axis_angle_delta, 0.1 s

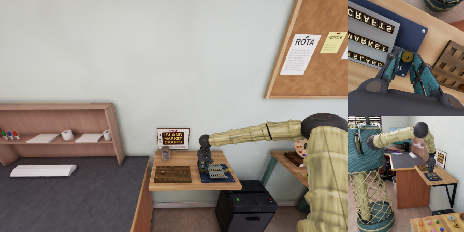R 673 -384 44, -1 0 -100, 17 99 0, 31. Base. Camera 140 -25 728, 88 -24 -41, -26 -96 0

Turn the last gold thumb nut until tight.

position: -0.1 0.5 -0.1; rotation: 0.01 0.00 1.00 25.9; gripper: 4.0
base: 0.0 0.0 0.0
